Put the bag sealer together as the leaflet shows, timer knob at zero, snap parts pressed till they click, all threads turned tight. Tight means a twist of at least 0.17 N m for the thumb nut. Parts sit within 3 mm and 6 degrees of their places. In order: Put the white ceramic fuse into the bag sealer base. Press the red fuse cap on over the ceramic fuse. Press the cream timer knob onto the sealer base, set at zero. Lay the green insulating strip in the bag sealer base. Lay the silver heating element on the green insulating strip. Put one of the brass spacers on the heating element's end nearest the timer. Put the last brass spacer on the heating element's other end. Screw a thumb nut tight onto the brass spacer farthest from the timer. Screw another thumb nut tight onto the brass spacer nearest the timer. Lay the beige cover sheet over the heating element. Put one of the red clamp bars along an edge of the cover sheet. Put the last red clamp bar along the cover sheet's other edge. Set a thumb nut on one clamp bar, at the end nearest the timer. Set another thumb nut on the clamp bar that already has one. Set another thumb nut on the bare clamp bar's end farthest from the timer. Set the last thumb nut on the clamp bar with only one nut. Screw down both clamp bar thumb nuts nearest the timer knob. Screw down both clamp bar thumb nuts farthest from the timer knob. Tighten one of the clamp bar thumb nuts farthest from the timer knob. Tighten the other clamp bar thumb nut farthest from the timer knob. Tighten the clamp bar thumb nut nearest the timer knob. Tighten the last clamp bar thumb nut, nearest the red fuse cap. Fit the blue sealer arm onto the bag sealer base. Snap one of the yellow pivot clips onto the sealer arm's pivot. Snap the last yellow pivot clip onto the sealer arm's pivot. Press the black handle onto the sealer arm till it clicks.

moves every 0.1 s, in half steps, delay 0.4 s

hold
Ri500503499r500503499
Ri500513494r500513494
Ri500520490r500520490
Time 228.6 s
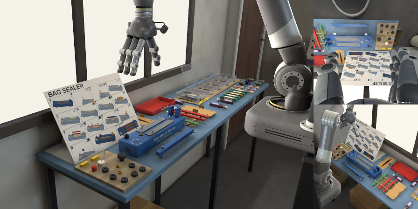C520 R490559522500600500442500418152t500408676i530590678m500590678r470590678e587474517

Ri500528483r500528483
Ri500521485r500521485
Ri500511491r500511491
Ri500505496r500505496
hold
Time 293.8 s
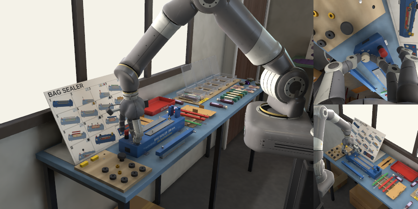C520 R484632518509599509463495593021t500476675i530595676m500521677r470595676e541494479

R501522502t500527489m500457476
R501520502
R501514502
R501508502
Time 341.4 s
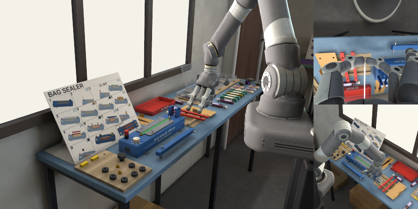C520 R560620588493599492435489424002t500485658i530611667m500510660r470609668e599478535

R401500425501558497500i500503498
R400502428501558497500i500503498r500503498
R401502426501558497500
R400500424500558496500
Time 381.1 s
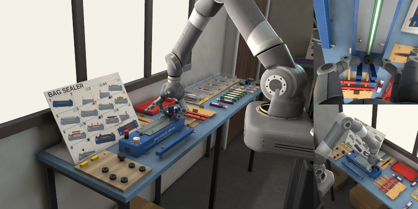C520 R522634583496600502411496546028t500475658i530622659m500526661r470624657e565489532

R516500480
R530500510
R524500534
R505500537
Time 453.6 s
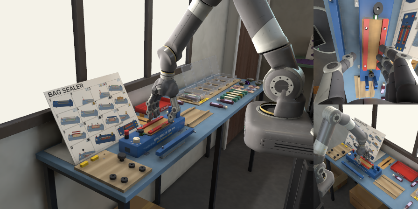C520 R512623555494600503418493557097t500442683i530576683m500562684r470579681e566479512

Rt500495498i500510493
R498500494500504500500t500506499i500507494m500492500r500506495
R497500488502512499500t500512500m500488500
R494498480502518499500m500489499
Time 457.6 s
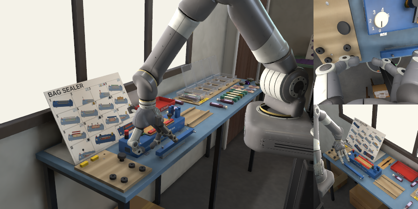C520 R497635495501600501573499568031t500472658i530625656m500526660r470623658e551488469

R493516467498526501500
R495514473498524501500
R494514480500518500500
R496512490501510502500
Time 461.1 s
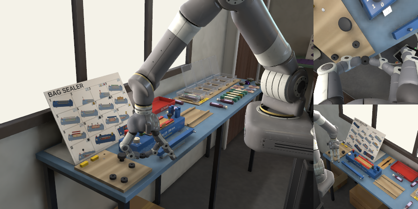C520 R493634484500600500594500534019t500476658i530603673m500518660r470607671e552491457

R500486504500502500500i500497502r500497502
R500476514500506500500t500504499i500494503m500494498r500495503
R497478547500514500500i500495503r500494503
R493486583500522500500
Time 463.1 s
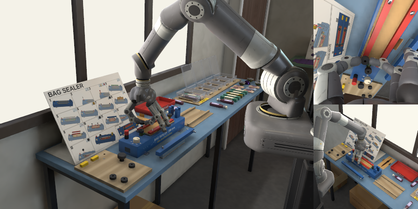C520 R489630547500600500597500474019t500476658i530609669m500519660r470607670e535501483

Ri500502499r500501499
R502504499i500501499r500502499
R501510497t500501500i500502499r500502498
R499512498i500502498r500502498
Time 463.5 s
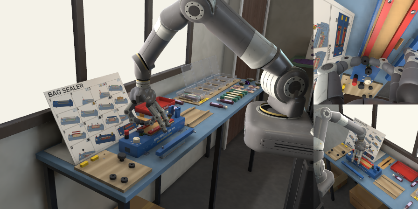C520 R489630547500600500596500473020t500476658i530611667m500519661r470611667e535501483

R500510500i500502498
Rr500502499
R500502500i500502499r500502499
hold
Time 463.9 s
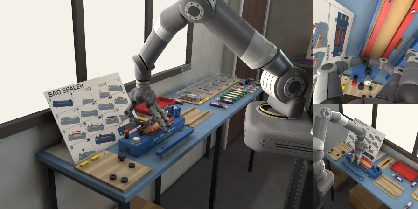C520 R489632546500600500596500473020t500476658i530614666m500519661r470613666e534502483

Rt500502499r500499500
Ri500499501r500499501
Rt500501500m500499500r500501500
Rt500499500i500500499m500501500
Rt500497500i500500499m500502500
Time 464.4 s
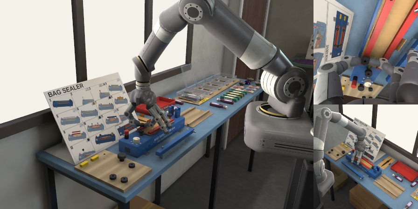C520 R489633547500600500596500473020t500476658i530616664m500519660r470615664e534502483

R500500500t500496500i500501499m500503500r500500499
R500488500t500495500m500504500r500499500
R500474496500498500500t500497500i500505497m500506500r500502498
R497470466500494500500t500499500i500506495m500504500r500509493e523476483
R493474433500488500500i500506495
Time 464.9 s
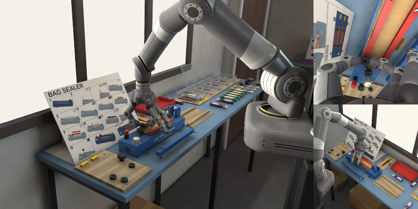C520 R489633547500600500596500473022t500475658i530614665m500520660r470616664e534502483

R490484405500484500500i500505496r500510492
R489494389499482498500
R487508383501480497500r500504497
R487522383500480500500
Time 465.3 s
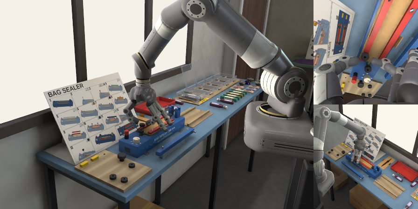C520 R489629544500600500597500475031t500471658i530619662m500525660r470614666e537499482

R489536386500482500500
R491546392500482500500
R490550402500482500500
R490546414498484501500
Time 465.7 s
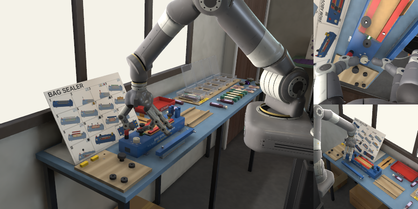C520 R486627520500600500599500489031t500471658i530625657m500526661r470623659e543495469

R493534440498490501500
R497522469500496500500
R499512487
R501504497498498501500
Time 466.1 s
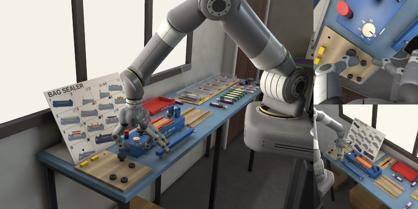C520 R484637497500600501600500503031t500471658i530624657m500526661r470624657e543498458

hold
hold
hold
R501512497
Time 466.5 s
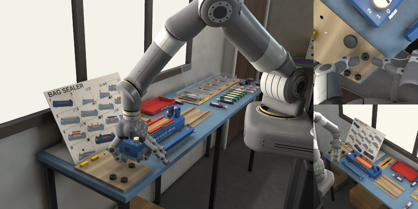C520 R483642488500600501600500508031t500471658i530624657m500526661r470624657e542501454

R501522497
R499526498
R500522500t500505500m500495500
R501512502
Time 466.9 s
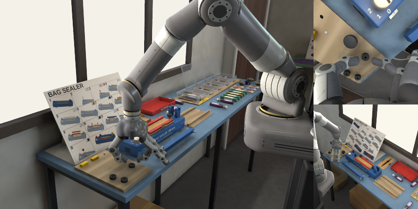C520 R483642488500600500600500508031t500471658i530624657m500526661r470624657e542501455

R501504502t500505500m500494500
Rt500503500m500497500
Rt500498500m500499500
Rt500505496i500498501m500489494r500497503
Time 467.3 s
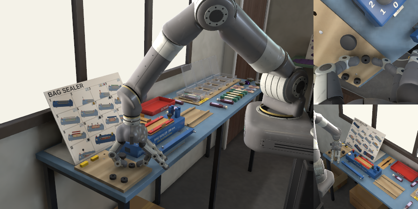C520 R483647487500600500600500509030t500472658i530624657m500525661r470624657e540504455

Rt500512493i500495504m500478488r500493506
Rt500515491i500493506m500475485r500493506
Rt500513493i500492506m500480489r500492506
R500498500t500511495i500492506m500483492r500492506
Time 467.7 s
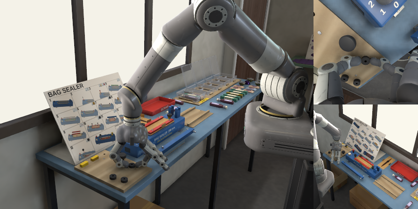C520 R483648487500600500600500508022t500476658i530624657m500521660r470624657e540504455

R500488500t500509497i500492506m500486494r500492506
R500474500t500508498i500492505m500487495r500492505
R502454506500502500500t500506498i500492505m500490496r500492505
R504440510t500504499i500492505m500493497r500492505
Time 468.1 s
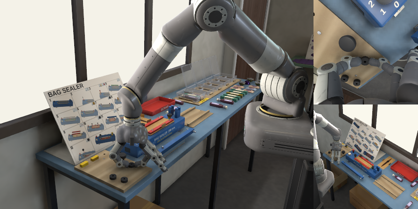C520 R483648487500600500600500508017t500477656i530616664m500517658r470616664e540504455

R503448508t500503499i500492505m500495498r500492504
R502468506t500502499i500494503m500496498r500495503
R499486503t500502499i500499500m500497498r500499500
Rt500501500i500503498m500498499r500503498
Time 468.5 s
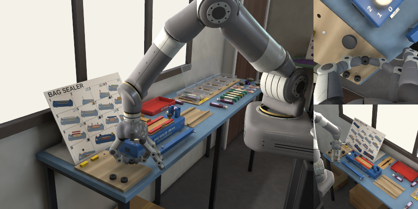C520 R483642488499600500600501508018t500477657i530607670m500518660r470607670e543501455

Ri500507496r500507496
Rt500502499i500507496m500496498r500507496
R501498502t500503499i500503498m500495498r500503498
R502486506500502500500t500504498i500497501r500497501
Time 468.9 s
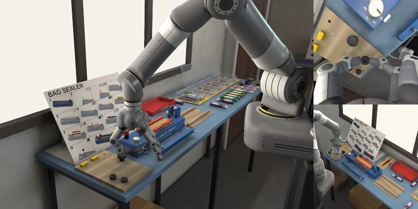C520 R484634489499600500600501507020t500476658i530600674m500519660r470600674e547496455

R504476514500504500500i500494503m500494497r500494503
R513478546500508500500i500492504r500492504
R524486582500512500500i500493504m500493497r500493504
R530492604499516498500t500504498r500494503
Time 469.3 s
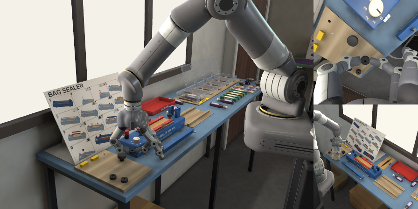C520 R484634489500600500600500508020t500476658i530607670m500519660r470607670e547496455

R532494615499518498500i500496502
R533494616500518500500
R533492616502518499500
R533492616502518499500t500504499m500494498e486500561
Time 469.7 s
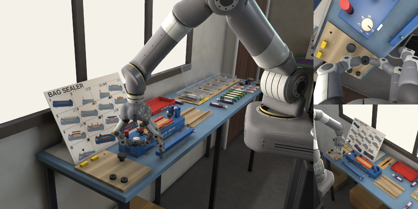C520 R487630499499600500600501501019t500476658i530599674m500519660r470599674e548493460

R532494617500518500500
R533494616500518500500r500499501
R533492616502520499500t500503499m500494498
R533492616503520501500t500502499i500503499m500495498r500502499
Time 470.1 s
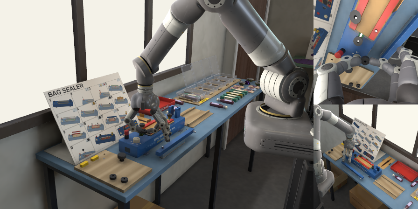C520 R494628525500600500599500488019t500476657i530595676m500519660r470596676e544493472

R534494613501518502500i500506497m500496498r500506497
R531498606501516502500i500509496r500509495
R526506590500514500500t500501500i500510494m500497499r500510494
R514516552502508499500i500509494r500510494
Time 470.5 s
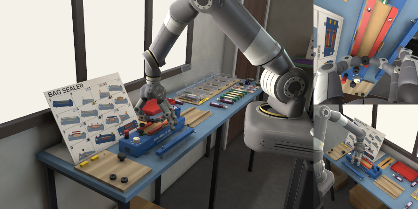C520 R501627550501600500596499474019t500477658i530595676m500519660r470595676e541495486

R505524518i500507495r500508495
R500518500t500502499i500505497
R499508498501500502500
Ri500502499r500502499
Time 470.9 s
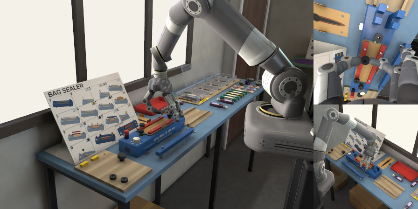C520 R508627573500600499592500462020t500476658i530604672m500519660r470603672e538499500

hold
hold
R499504498i500499501m500496498r500499501
R499510498i500498501r500498501
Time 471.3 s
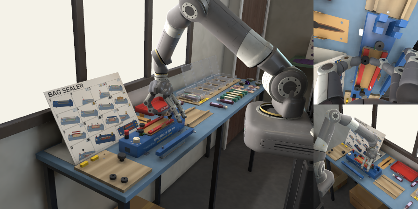C520 R508630576500600500592500461020t500476658i530611667m500519661r470611667e536502502

R500512500r500497502
R500510500t500503498i500498501
R502506499i500498502r500497502
Ri500497502m500495498r500496502
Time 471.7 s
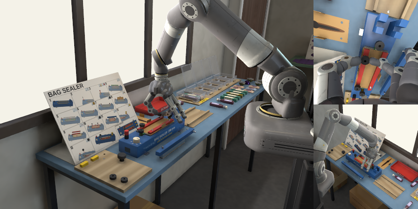C520 R508631576500600500592500461020t500476658i530612667m500519661r470612667e536502502

Rt500504499i500494504m500494498r500494503
Ri500494504r500492504
Rt500503499m500495498r500495503
Rt500501499i500501499m500499499r500501500
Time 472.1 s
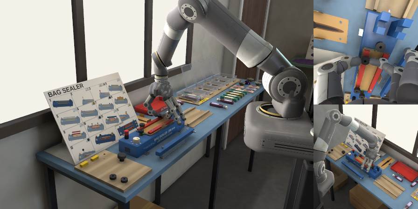C520 R508633576500600500592500461019t500476658i530609668m500519660r470609669e535503502

Rt500499500i500504497m500501500r500505497
Rt500498500m500502500
R499500498t500497500m500504500
R500488500t500495500m500505500
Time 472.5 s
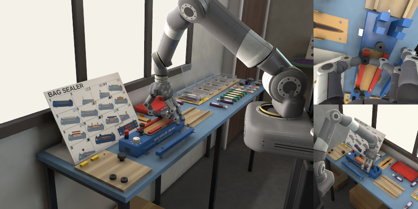C520 R508633576500600500592500461019t500476658i530604672m500518660r470601673e535503502

R500474496
R491470468500494500500t500498500i500505497m500504500r500505497
R481476436500486500500t500501500i500511493r500512493
R474486407500482500500t500501500i500513491r500514491
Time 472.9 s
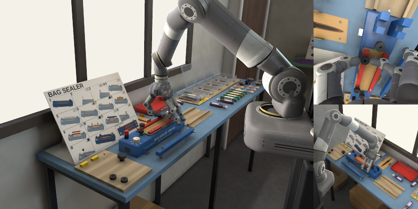C520 R508633575500600500592500461023t500474658i530607670m500521660r470606670e535503502

R471492391499478498500i500510492r500511492
R469496384499476498500i500506495r500506495
R468496383500478500500i500504496
R468496383500478500500i500504496r500502498
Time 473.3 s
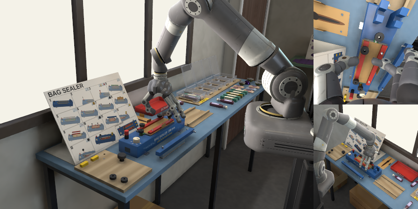C520 R506627568500600500594501465032t500471657i530613666m500526660r470612667e538498496

R470498382499476498500
R468506383499476498500r500501498
R469512384500478500500i500503497r500503497
R471520386498478501500r500505496
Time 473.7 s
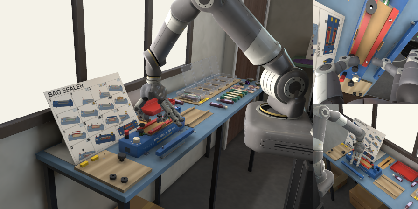C520 R500626543500600500598500482031t500472657i530622660m500526660r470623659e543493482

R471526386498478501500i500503497r500503497e503508460
R469530387500476500500i500503497r500503497
R471530386500476500500
R471530386498478501500i500503497
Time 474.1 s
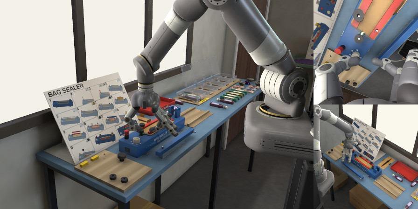C520 R493627517500600501600500499031t500472657i530620661m500526660r470621661e547491468

R470532389498478501500i500506494
R472530397498480501500
R477526408500482500500
R485520439500488500500
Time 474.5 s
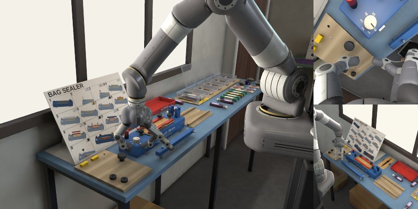C520 R486633492500600501598500517031t500472657i530618662m500526660r470624657e547494458

R491514468498494501500
R497508488
R498502497498498501500
hold
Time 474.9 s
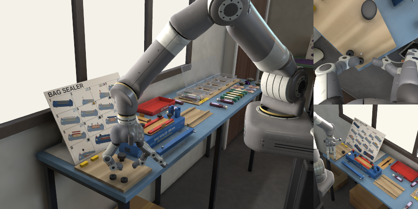C520 R480640469500600501595499532031t500472657i530619662m500526660r470625657e546501448

hold
hold
hold
R501510497
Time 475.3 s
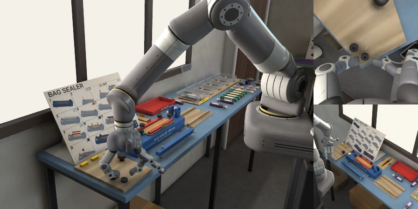C520 R479642464500600500594500535031t500472657i530619662m500526660r470625657e546503446

R501522497
R499526498
R500524500t500504500m500496500
R500514500t500505500m500495500
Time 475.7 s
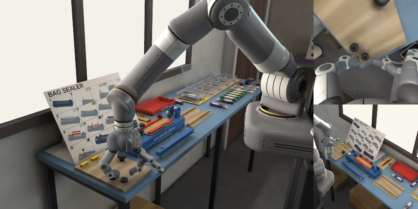C520 R479642464500600500593500536031t500472657i530619662m500526660r470625657e546502446

Rm500495500
Rt500503500m500496500
Rt500503500
Rt500501499i500505495m500495498r500499501
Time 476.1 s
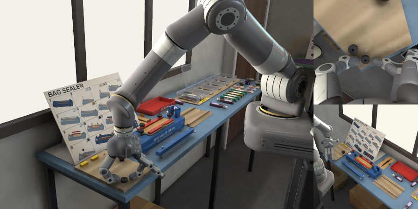C520 R479648464500600500593500536028t500473657i530619662m500525660r470625657e543506445

Rt500508495i500502498m500484491r500494505
Rt500513492i500498501m500475485r500493506
Rt500512493i500495504m500479488r500492506
R500498500t500511495i500495504m500483492r500492506
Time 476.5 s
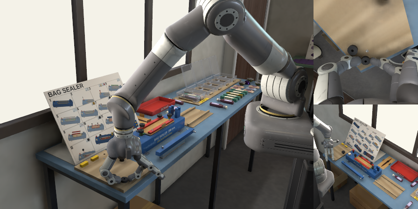C520 R479648464500600500593500536021t500476658i530619662m500521660r470625657e543506445

R500488500t500509497i500497502m500485494r500492506
R501474502t500507497i500497502m500487495r500492505
R504454507t500506498m500490496r500492505
R505440511500502500500t500504499i500497502m500493497r500492505
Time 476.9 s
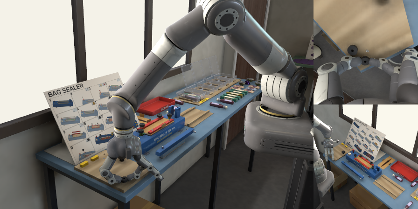C520 R479648464500600500593500536017t500478656i530613667m500518658r470618662e543506445

R505448511t500502499i500497502m500495498r500492505
R503468508t500502499i500498501m500496498r500492505
R500486504t500501499i500501499m500497499r500496502
Ri500504497m500498499r500502498
